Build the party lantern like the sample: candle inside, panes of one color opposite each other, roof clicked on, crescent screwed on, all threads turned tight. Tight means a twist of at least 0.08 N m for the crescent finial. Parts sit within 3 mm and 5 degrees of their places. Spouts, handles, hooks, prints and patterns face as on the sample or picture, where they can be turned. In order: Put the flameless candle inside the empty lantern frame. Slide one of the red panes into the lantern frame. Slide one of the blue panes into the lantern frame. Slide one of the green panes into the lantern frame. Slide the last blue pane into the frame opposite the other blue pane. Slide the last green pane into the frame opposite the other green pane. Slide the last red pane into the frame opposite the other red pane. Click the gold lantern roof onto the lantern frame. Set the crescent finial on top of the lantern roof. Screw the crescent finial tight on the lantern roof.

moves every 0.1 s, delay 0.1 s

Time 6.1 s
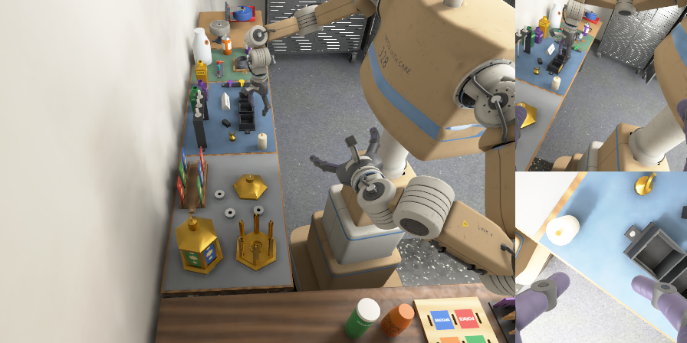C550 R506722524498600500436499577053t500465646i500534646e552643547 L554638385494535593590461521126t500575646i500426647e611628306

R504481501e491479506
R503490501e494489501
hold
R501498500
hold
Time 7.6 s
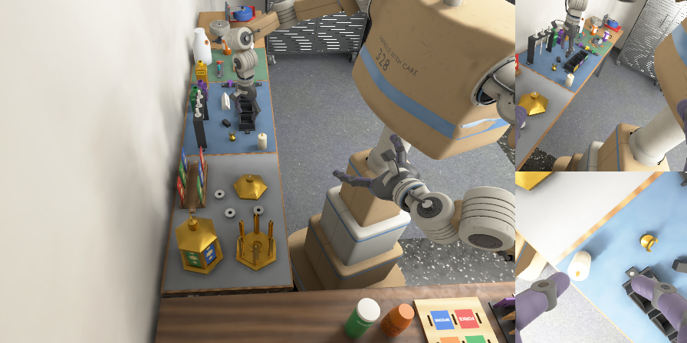C550 R491715499500600500421500561053t500465646i500534646e526632536 L569638374473535590583461540126t500575646i500426647e642628310

B498496572
B498495578
B499495578
B499495582
B498495582
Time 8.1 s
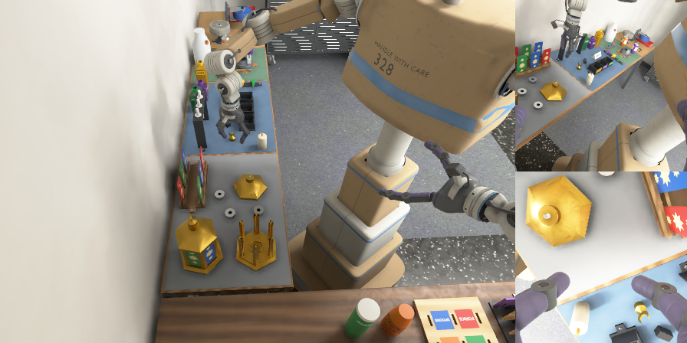C550 R480715464500600500407500536053t500465646i500534646e503632509 L591638366449535578568461562126t500575646i500426647e679628325

B498495582
B498495581
B498495577
B498495573
R501499502500500500500 B498495570
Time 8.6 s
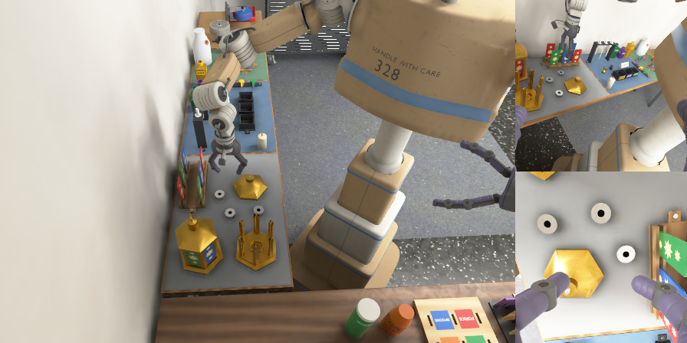C550 R480715428500600500400500510053t500465646i500534646e491632482 L612638363430535562549461578126t500575646i500426647e706628346

B498496563
B499496557
B499497548
L501500502 B499498541
R501500500 L500500500 B500498532
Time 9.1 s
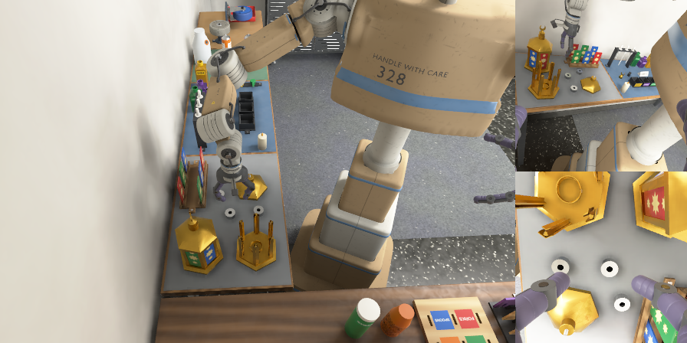C550 R487715400500600500401500487053t500465646i500534646e485632453 L631638367418536544530461587126t500575646i500426647e730627376

B500498524
B500499515
hold
hold
hold
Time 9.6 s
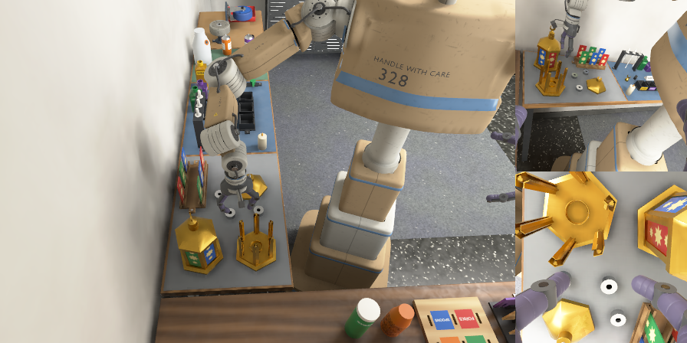C550 R489715394500600500402500482053t500465646i500534646e484632447 L635637368416536540526461589126t500575646i500426647e733627382

hold
hold
R502499504
R502499510500496500500
R503499517500492500500e497493501
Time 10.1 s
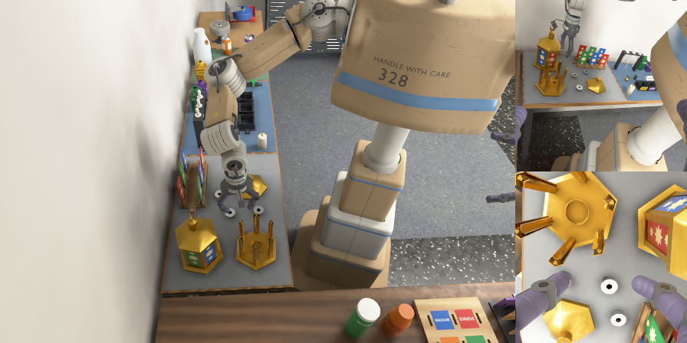C550 R490715395500600500402500480053t500465646i500534646e484632448 L635637368416536540526461588126t500575646i500426647e733627382

R506500531500487500500e492491512
R508500543500484500500e490492524
R509500552500482500500e490492530
R509500555500481500500
R509500554500481499500
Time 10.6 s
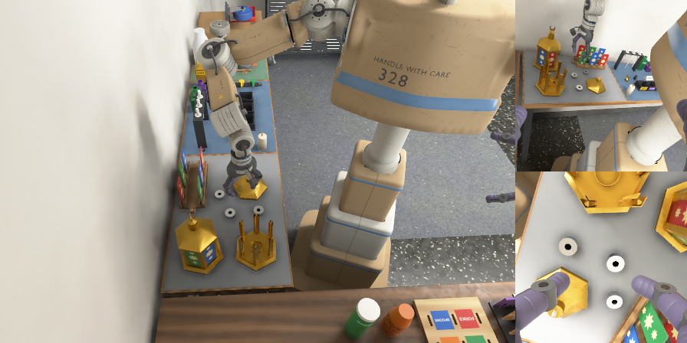C550 R494715417499600500412499452053t500465646i500534646e478625466 L635637368416536540526461588126t500575646i500426647e733627382

R509500554500481499500
R509500555500481500500
R509500555500481500500
R509501555500481499500
R509501555500482499500
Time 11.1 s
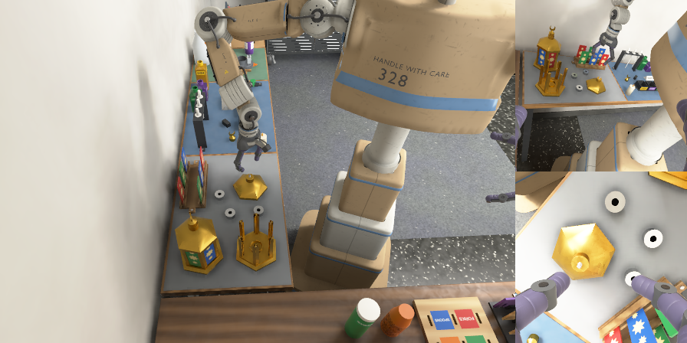C550 R498715446500600500434499425053t500465646i500534646e476611486 L635637368416536540526461588126t500575646i500426647e733627382

R510501555500482500500
R511502555500481499500
R511502555500480499500
R511502554499481499500
R511506552499482499500
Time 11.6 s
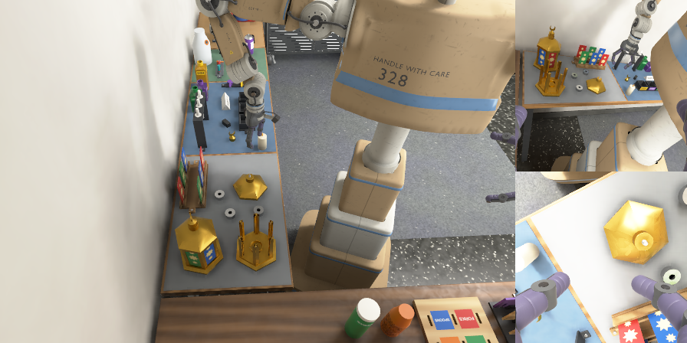C550 R504715475500600501464501407053t500465646i500535646e478597495 L635637368416536540526461588126t500575646i500426647e733627382

R510512551499482499500
R509521548499483500500
R508529545498484500500
R507534541499484500500
R507535538499484501500
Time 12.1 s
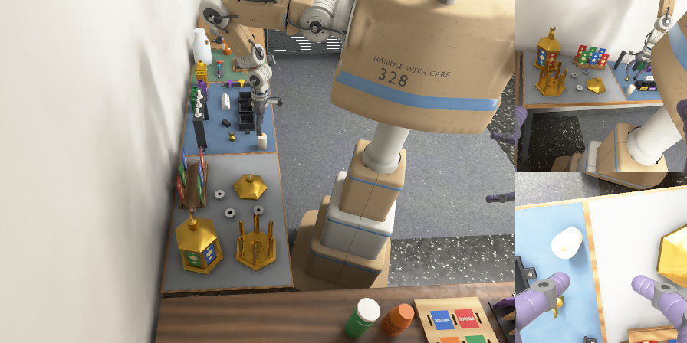C550 R507727499501600500495500400053t500465646i500535646e479609496 L635637368416536540526461588126t500575646i500426647e733627382

R507532531500486501500
R506526523500488501500
R503518513500493501500
R501511505
hold
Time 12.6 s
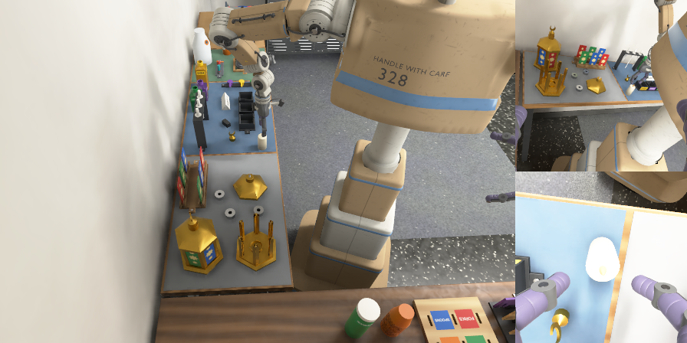C550 R509739509500600499512499401053t500465646i500535646e483623498 L635637368416536540526461588126t500575646i500426647e733627382

R501502501
R501501501500500500500
hold
hold
R501505502
R500510502500499500500
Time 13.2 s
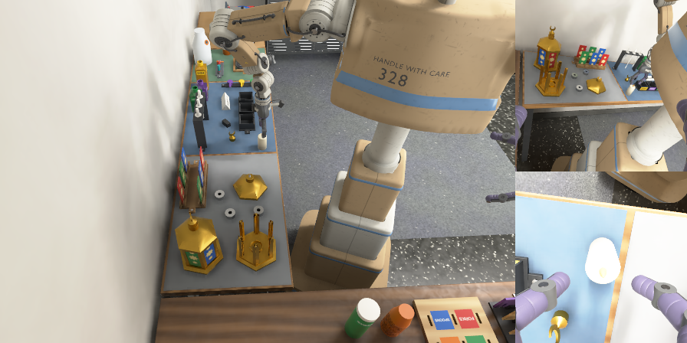C550 R509740509500600500512500401053t500465646i500535646e483624498 L635637368416536540526461588126t500575646i500426647e733627382

R500514501e500508492
R500518501t500505500i500495500
R501518501
R501515502t500505500
R501510502t500505500i500495500
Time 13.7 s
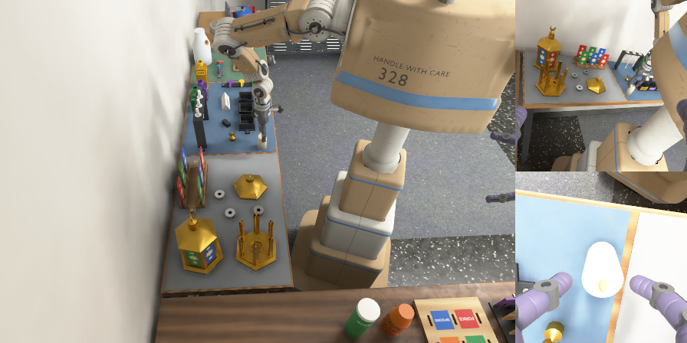C550 R509748509500600499513499401046t500469646i500531646e486631496 L635637368416536540526461588126t500575646i500426647e733627382

R501506502t500505500i500495500
R501504501t500505500i500495500
R500503501t500505500i500495500
Rt500502500i500495500
R501502501t500504499i500493498
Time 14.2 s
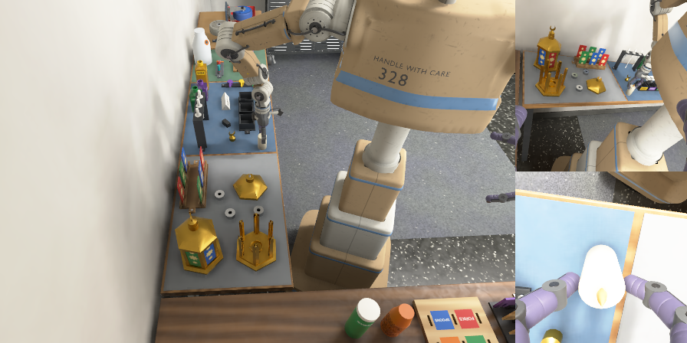C550 R509751509500600500513500401034t500475646i500525647e486633496 L635637368416536540526461588126t500575646i500426647e733627382

R501501501t500512496i500481494
R501499501t500520492i500471488
R500492500t500522491i500470487
R500484498500501500500t500522492i500469487
R500471489500503500500
R500460478500505500500
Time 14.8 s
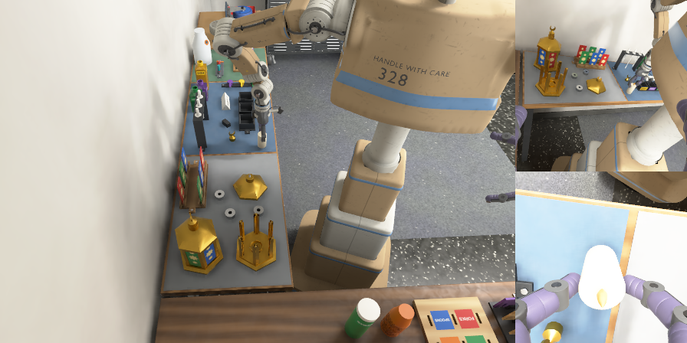C550 R509743506500600500511500401031t500476645i500524646e483626496 L635637368416536540526461589126t500575646i500426647e733627382

R500458470500505500500
R500459464500506500500
R501460462499506499500
R501461462499506499500
R501465462500506499500
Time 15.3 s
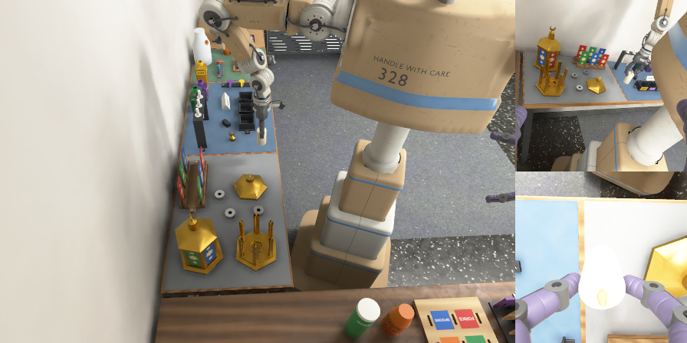C550 R508721487500600500500500400031t500476645i500524646e478603495 L635637368416536540526461588126t500575646i500426647e733627382

R500468459500506499500
R499477456500506500500
R498488453500507500500
R497494448499508500500
R496498447500508501500
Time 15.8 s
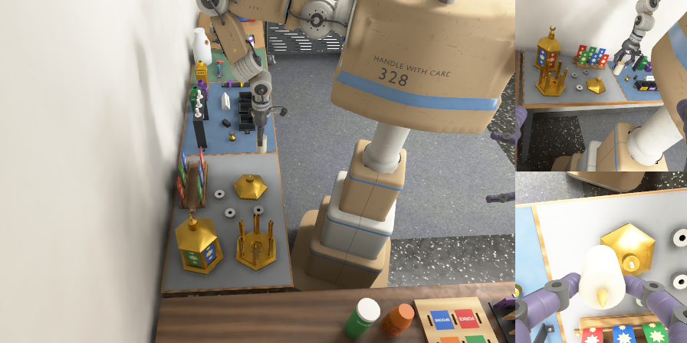C550 R507710460501600499487500401031t500476645i500524646e477602492 L635637368416536540526461588126t500575646i500426647e733627382

R496500447500509501500
R497501446500509500500
R499501448501508500500e501539450
R499501447501508500500e503529444
R498500447500508501500e505517442
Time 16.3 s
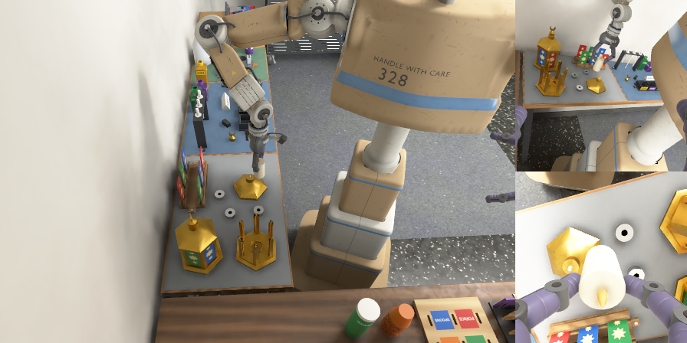C550 R505710430501600500472500404031t500476645i500524646e476621472 L635637368416536540526461589126t500575646i500426647e733627382

R499500446500508501500e507509440
R499499446500508501500e510502439
R499499446500508500500e512495442
R498499447499508500500e516491443
R498499450499508501500e519490447
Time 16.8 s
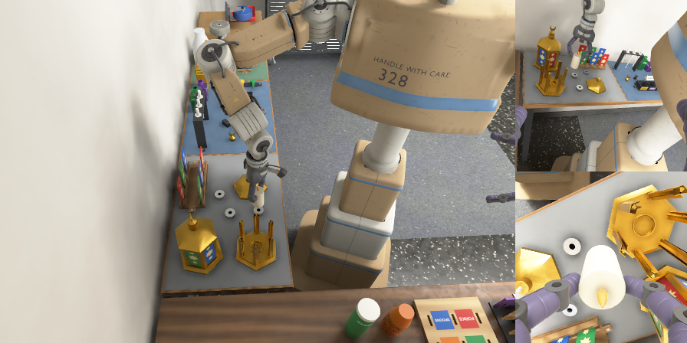C550 R504711400501600501458501409031t500476645i500524646e481620445 L635637368416536540526461588126t500575646i500426647e733627382

R498500458499508501500e521494454
R499503469499507501500
R500506483499504500500
R500507494499502500500
R500504500
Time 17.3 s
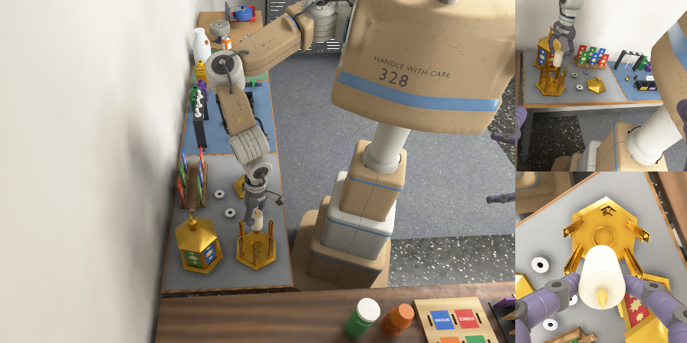C550 R503713385500600500449500414031t500476645i500524646e487619433 L635638368416536540526461588126t500575646i500426647e733627382

hold
R501500503
hold
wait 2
R501499504
R501499505
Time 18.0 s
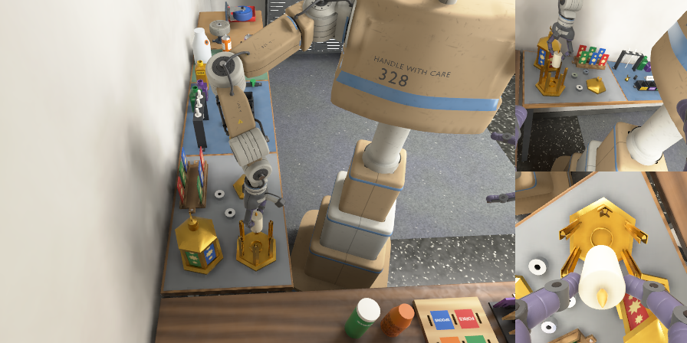C550 R503713385500600500449500414031t500476645i500524646e487620433 L635638368416536540526461588126t500575646i500426647e733627382

hold
hold
hold
R500502501
R500506501499500500500
R500511501
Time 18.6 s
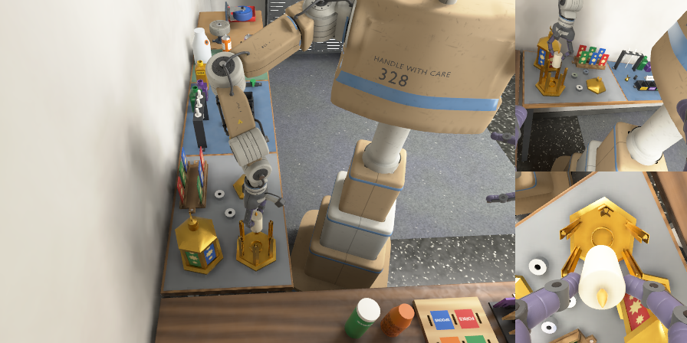C550 R503714385500600499449499414031t500476645i500524646e487620433 L635638368416536540526461588126t500575646i500426647e733627382

R500516502
R501527503
R501537503
R501542503
R501543504
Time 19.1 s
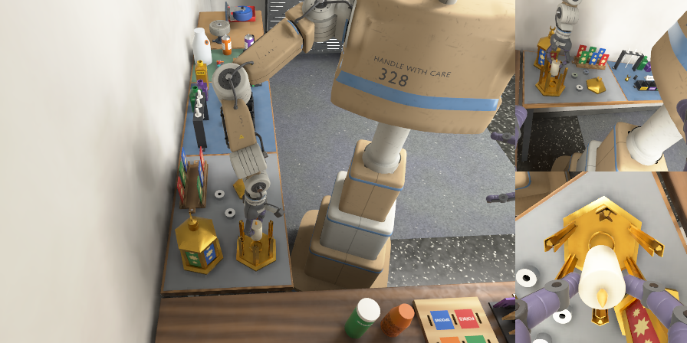C550 R503728385500600499449499414031t500476645i500524646e490627432 L635638368416536540526461588126t500575646i500426647e733627382

R501536503
R501527504
R501517504
R501510503
R501507504
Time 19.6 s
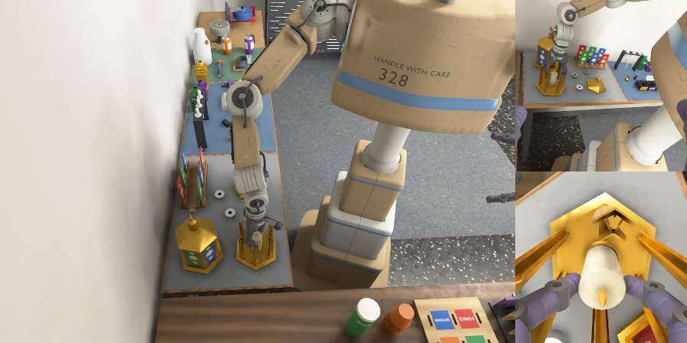C550 R503745385500600499449499414031t500477645i500524646e498637429 L635638368416536540526461588126t500575646i500426647e733627382

R501503504
R501500504
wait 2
Rt500511497i500483495
R501497504t500501500i500499500
R501491504t500498500i500502500
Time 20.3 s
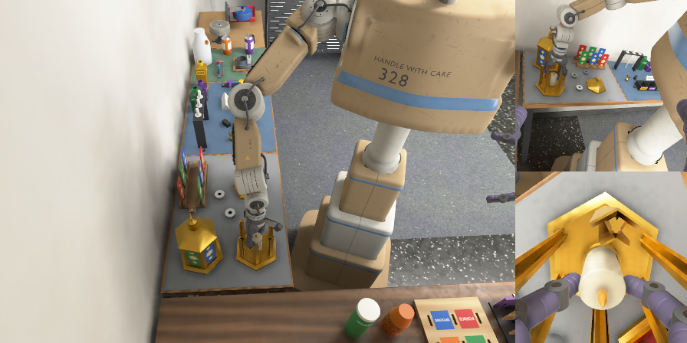C550 R503746385500600499449499414033t500476646i500525646e499638429 L635638368416536540526461588126t500575646i500426647e733627382

R500482503t500496500i500504500e500489490
R500466502t500493500i500506500
R500452502t500493500
R500446502t500496500
R500444503
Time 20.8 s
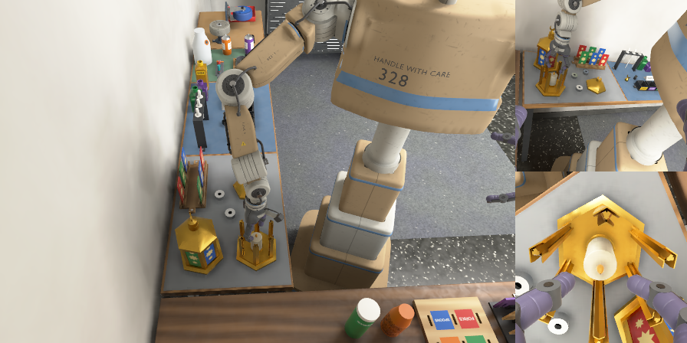C550 R503729385500600498449498414046t500468646i500531647e492630431 L635638368416536540526461588126t500575646i500426647e733627382

R501448503
R501451502
R501462502e500479490
R501475503e503484488
R500488503e505492489
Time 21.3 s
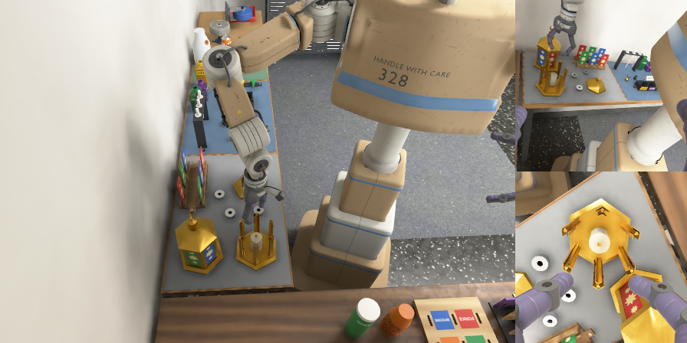C550 R503705385500600498449498414048t500468646i500532647e485615434 L635638368416536540526461588126t500575646i500426647e733627382

hold
hold
hold
B500500499
B502496490
B506489473
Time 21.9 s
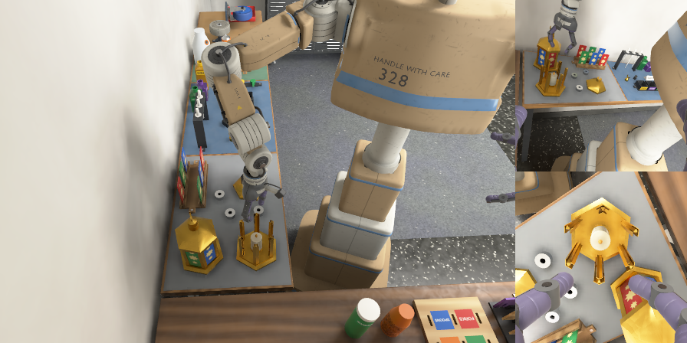C550 R502703386500600499448499415048t500468646i500532647e484614435 L634638368416535541527461588126t500575646i500426647e732627381

B510482455
L495499504 B512477444
B513476442
B512479448
B509485461
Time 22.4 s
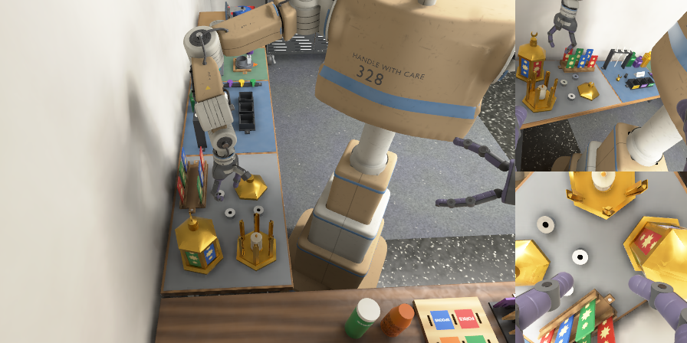C550 R478704407500600499433499426048t500468646i500532647e470614459 L603637365426536556543461582126t500575646i500426647e704627359

B504492479
hold
hold
hold
hold
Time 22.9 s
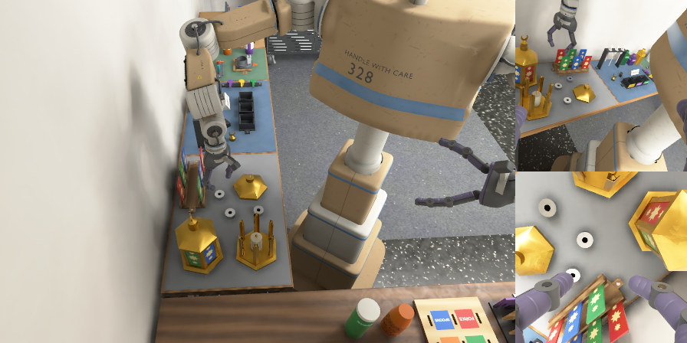C550 R475703412500600499430499428048t500468646i500532647e469614464 L600637365427536559546461580126t500575646i500426647e699627355

hold
hold
hold
hold
hold
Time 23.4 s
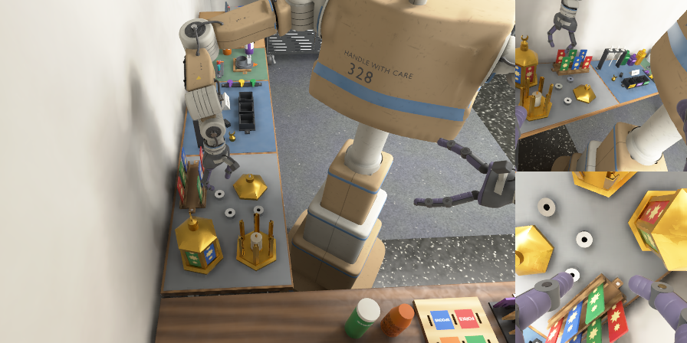C550 R475704412500600499430499428048t500468646i500532647e469614464 L599637365427536559546461580126t500575646i500426647e698627355

hold
R501502502e504510490 L501503503e488506493
R501509502e505524492 L501509503e488513493
R501518503e506534493 L501517503e488521493
R501524503e507538492 L502524503e489525493
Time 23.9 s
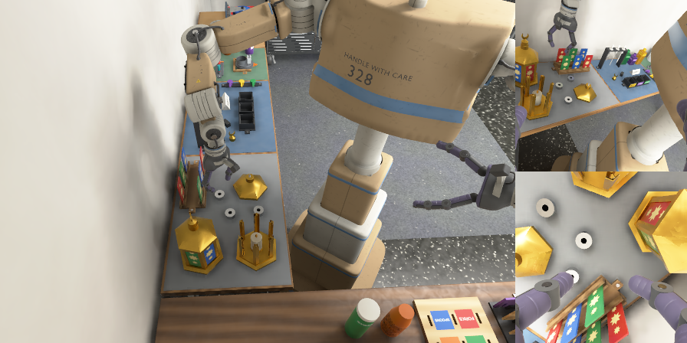C550 R475708412500600499430499429048t500468646i500532647e469622464 L599642365427536559546461580126t500575646i500426647e698631355

R502525502e507535491 L502525503e489525494
R502522502e505527490 L502522503e489523493
R502520502e504522490 L501520503e489523493
R502517502e503520490 L501518503e489522492
R501513502e502518490 L501513503e488521491
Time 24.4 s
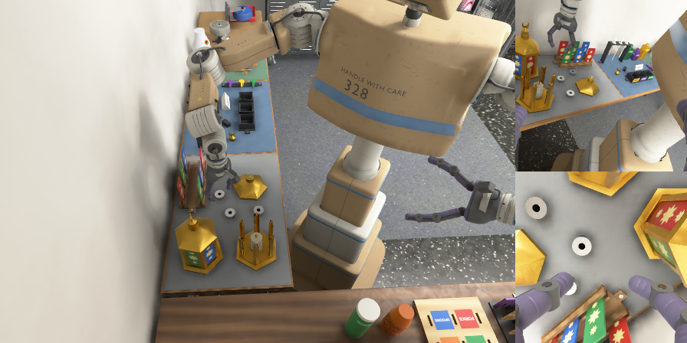C550 R475720412500600499430499428048t500468646i500532647e470637465 L599654365427536559546461580126t500575646i500426647e698643355

hold
hold
hold
hold
hold
R499500508498503498500t500508500i500492500
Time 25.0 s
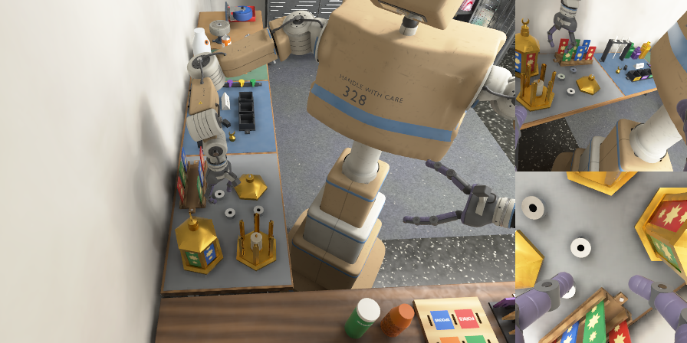C550 R475721412500600499430499428048t500468646i500532647e470639465 L599655365427536559546461580126t500575646i500426647e698646355

R496500516495506496500t500512500i500488500e495497516
R490500528493509493500t500512500i500488500
R486500539491511491500t500504500i500495500
R483500545489513491500t500506498i500491497
R482500546488513492500t500504500i500495500
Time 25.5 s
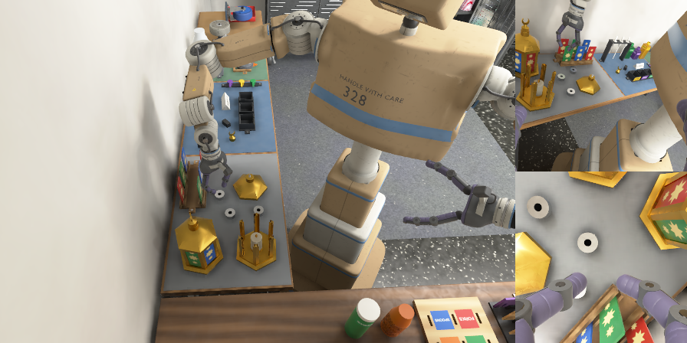C550 R470722424509599486420499440025t500480646i500521647e467636491 L599655365427536559546461580126t500575646i500426647e698646355

R482501546488513493500t500507498i500490497
R483501548487514493500t500513495i500481492
R483500547487513493500t500502500i500497499
R483500546487513494500t500506498i500491497
R482501547486514495500t500493503i500511505
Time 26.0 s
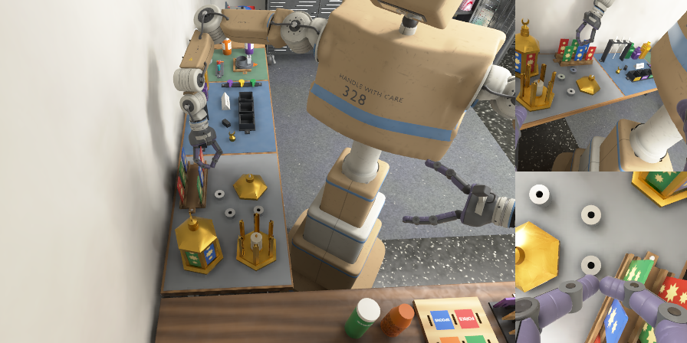C550 R462722445515592465409499459000t500491642i500505641e472626515 L599655365427536559546461580126t500575646i500426647e698646355

R483502547486513496500t500494503i500509504
R484502546486513496500
R484505543486514497500
R487514535486513498500
R490524528487512499500
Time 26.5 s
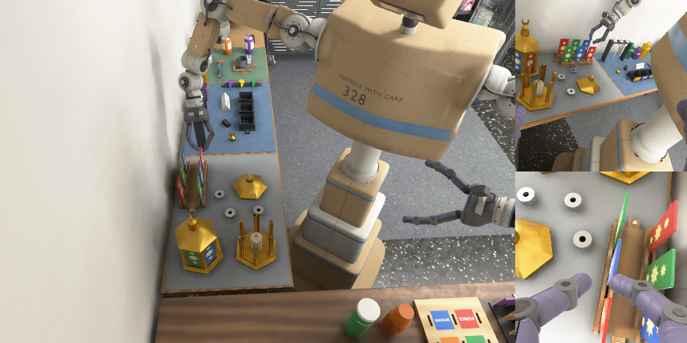C550 R452722469510580440401500483015t500484646i500515646e477617525 L599655365427536559546461580126t500575646i500426647e697646355

R496528517491508500500
R500526506495504501500
R502519501
R502511500
R502505500
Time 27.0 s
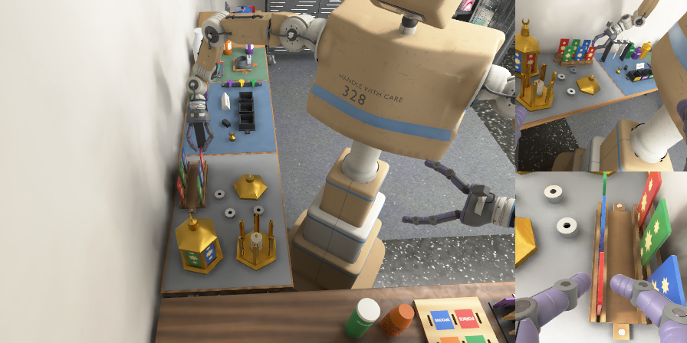C550 R449735477503571429400500495016t500484646i500516646e476636520 L599655365427536559546461580126t500575646i500426647e697646355

hold
hold
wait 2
R500501501
hold
hold
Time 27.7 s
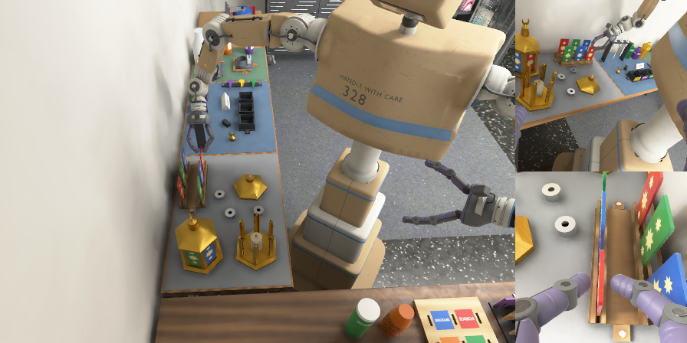C550 R449736477503571429400499495016t500484646i500516646e476637520 L599655365427536559546461580126t500575646i500426647e697646355

hold
R501501501t500506500i500496500
hold
R502502501t500506500i500495500
R502502502t500506500i500495500
Rt500506500i500495500
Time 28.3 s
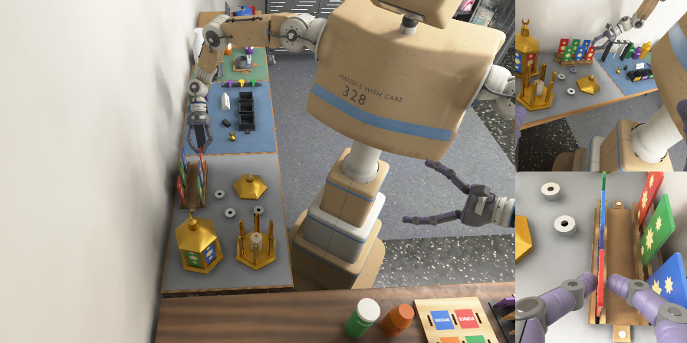C550 R449736477503571429400500495004t500491646i500511647e476638519 L599655365427536559546461580126t500575646i500426647e697646355

R501498501i500495500
R501491501t500504497i500493497
R501482501t500512493i500481490
R502468497t500519489i500472483
R506456491t500521488i500471482
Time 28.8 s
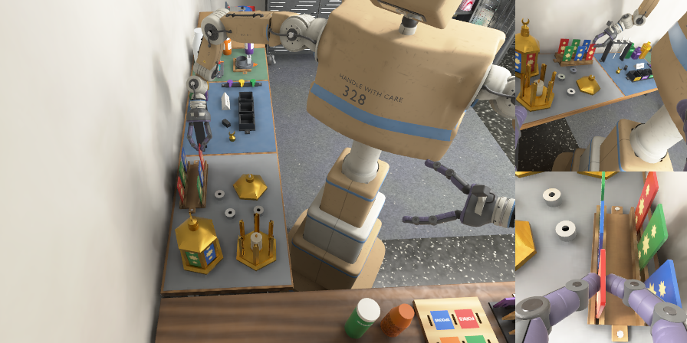C550 R449731477503571429400499496000t500493646i500508646e476633521 L599655365427536559546461580126t500575646i500426647e697646355

R512451481500501500500e511451520
R517454472
R520456466
R520462464
R521467460499500500500
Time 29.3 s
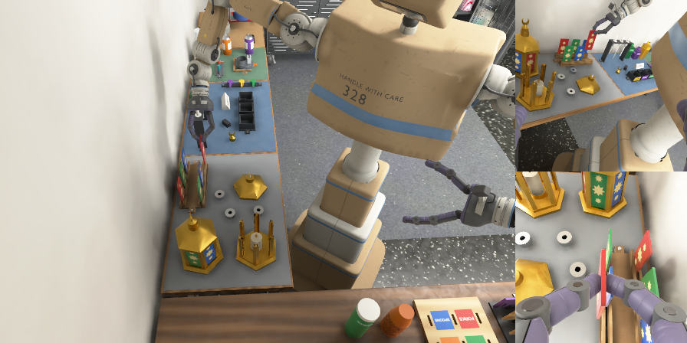C550 R456705461501571430400499498000t500494645i500508646e483606531 L599655365427536559546461580126t500575646i500426647e697646355

R522475457499501500500
R524486454
R525495452500501500500
R526499449
R526499450499501501500
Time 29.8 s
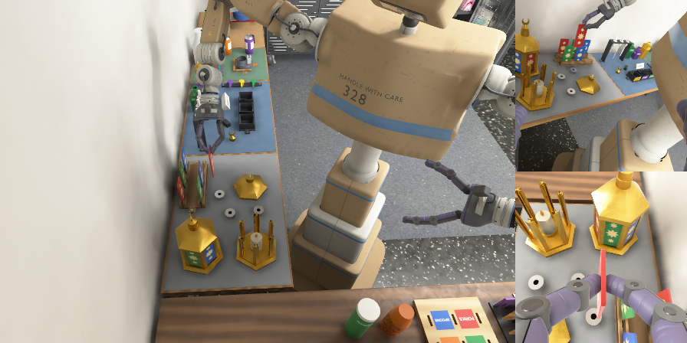C550 R468698434499571429400499500000t500494645i500508646e480610528 L599655365427536559546461580126t500575646i500426647e697646355

R526499452499502501500
R525499454
R518500467
R511500480
R507500487500501500500
